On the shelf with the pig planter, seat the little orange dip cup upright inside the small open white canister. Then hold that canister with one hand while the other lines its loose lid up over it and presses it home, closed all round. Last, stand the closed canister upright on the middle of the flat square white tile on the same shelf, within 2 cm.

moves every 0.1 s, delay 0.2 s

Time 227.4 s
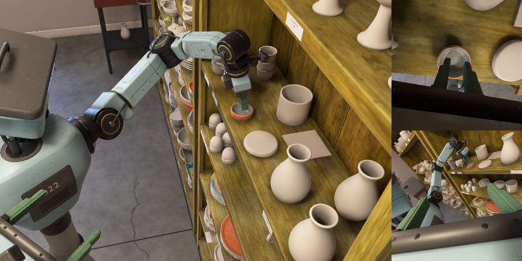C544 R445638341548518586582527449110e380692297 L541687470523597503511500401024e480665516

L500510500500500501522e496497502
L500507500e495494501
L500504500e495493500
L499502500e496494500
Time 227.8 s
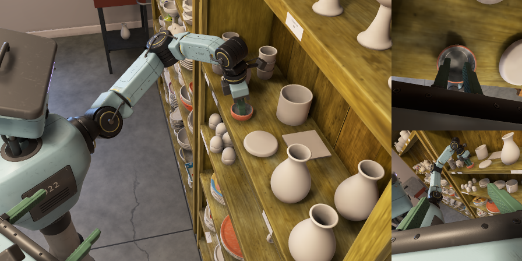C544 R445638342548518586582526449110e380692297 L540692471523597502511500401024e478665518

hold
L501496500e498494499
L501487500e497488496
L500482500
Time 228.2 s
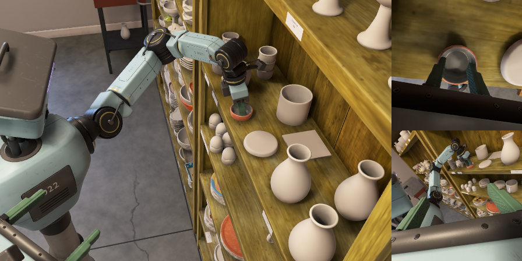C544 R445638341548518586582526449110e380692297 L539693471522597502511500401040e476663518

L499483499
L500488500
hold
hold
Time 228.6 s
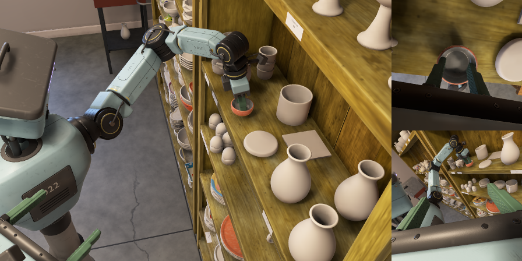C544 R445638341548518586582526449110e380692297 L540687470522597503511500401040e476658517

L500500500
hold
hold
hold
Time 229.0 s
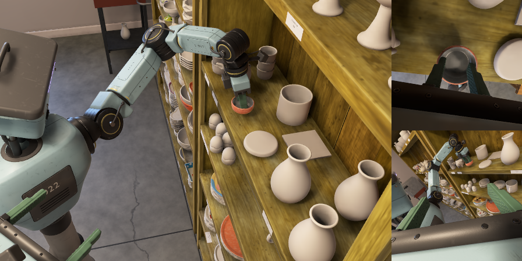C544 R445638342548518586582526449110e380692297 L540686471522598502511500401040e476658516

hold
L507492501501496498500
L513484501502490496500
L518476501502486495500
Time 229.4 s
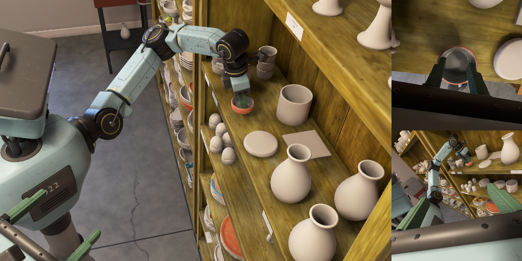C544 R445638342548518586582526449110e380692297 L540686471522597503511500401040e476658516

L522472501503484494500
L525472501503483494500
L526475501503482494500
L528480501503482493500
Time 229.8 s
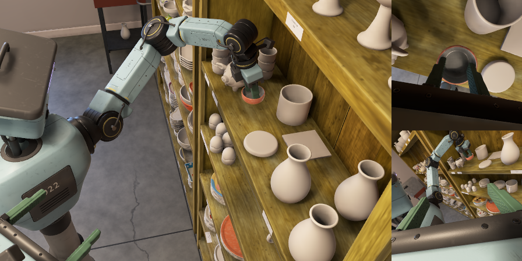C544 R445638342548518586582526449110e380692297 L547676471528596510530502405040e477648509

L530485501504483493500
L532493501504483494500
L532499501503484494500
L527502501502488495500
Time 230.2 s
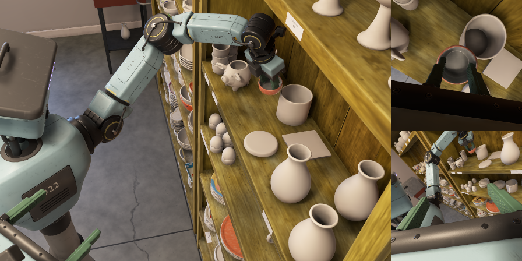C544 R445638342548518586582526449110e380692297 L559667471532592523554502416040e480639495

L518502501501492496500
L508501501501496498500
hold
hold
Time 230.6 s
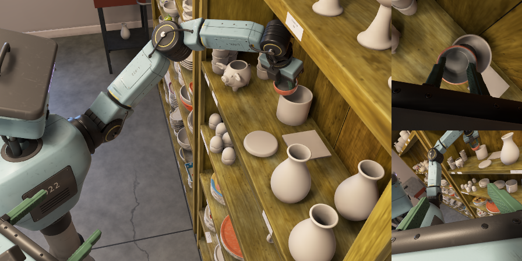C544 R446638341548518586582527449110e380692297 L571667471533589532569500428040e486638484

hold
hold
L512501500
L523502500
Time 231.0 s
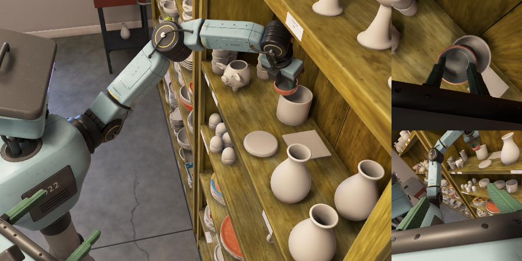C544 R445638341548518586582526449110e380692297 L571667471534588533569500428040e487638483

L526509499498500501500
L522516499497500503500
L511523500495500505500
L502527500494500506500
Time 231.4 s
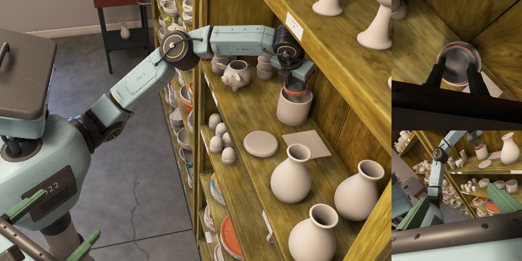C544 R445638341548518586582527449110e380692297 L579669470532589531569500428040e492641476

L498529500493499506500
L499529499493500506500
L500528499494500506500
L500526499495500505500
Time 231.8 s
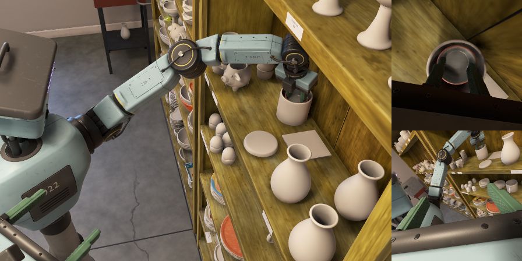C544 R445638342548518586582526449110e380692297 L581681470524594523570500428040e497647474

L499520500496500504500
L498513500497500503500
L499507500
L500506500500500501490
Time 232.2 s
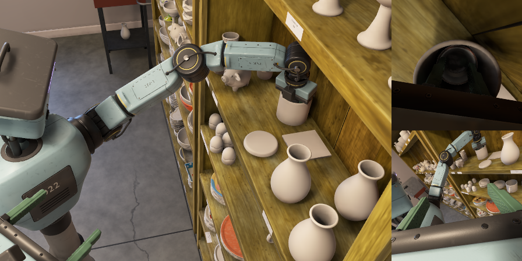C544 R445638342548518586582526449110e380692297 L581691470517597516569500428040e500652476

L501506501500500501490
L502504501500500500489
hold
L499498500500500500500
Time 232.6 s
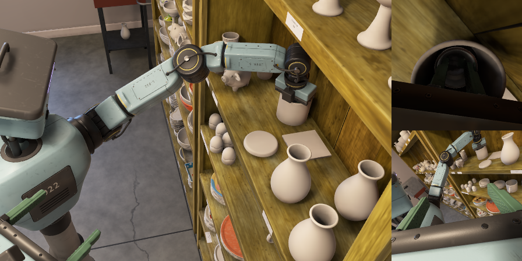C544 R446639341548518586582527449110e380692297 L581693470516597516570500428030e500653477

L499499499
hold
hold
hold
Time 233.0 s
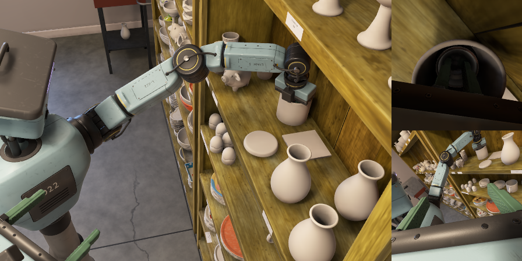C544 R445638341548518586582526449110e380692297 L580692470516597516569500428021e500653477

hold
hold
L501486500503500497500
L502471501506500494500
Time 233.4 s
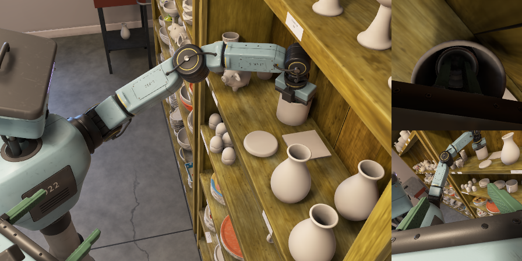C544 R445638342548518586582526449110e380692297 L581692470516597516570500428021e500653477

L501461501508500492500
L500457501509500491500
L499458500510502490500e487483500
L497465500509505489500e483482511
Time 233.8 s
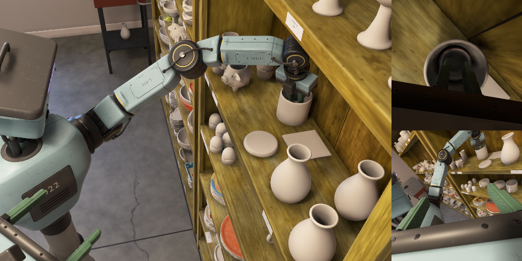C544 R445638342548518586582526449110e380692297 L581679470525594524569500428021e498648475

L494479499507510489500e478484525
L490492497505514490540
L487500496504516491540
L488501496504516491540
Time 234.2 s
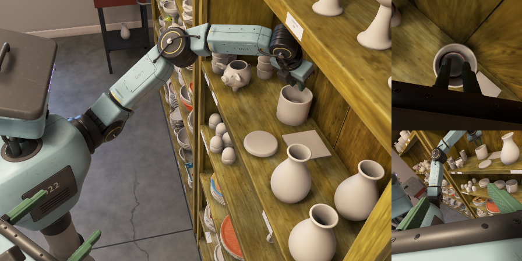C544 R445639341548518586582527449110e380692297 L579667470543585531561498421021e490641479

L489503496504516491540
L490504497504516491540
L490506498504516491540
L490507499505516491530
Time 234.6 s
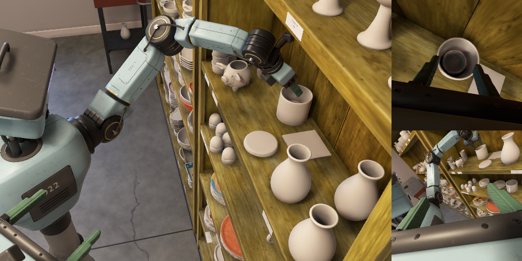C544 R445638341548518586582527449110e380692297 L574668469561576523540496409073e481641496

L491508499505516492500
L493508499504515493500
L495506499503511494500
L496504500502507496500
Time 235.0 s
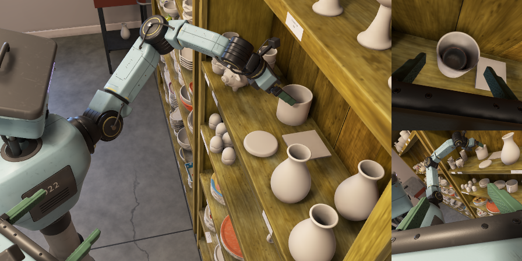C544 R445638342548518586582526449110e380692297 L570671468574566512517499401110e475648509

L498502500501504498500
hold
hold
hold
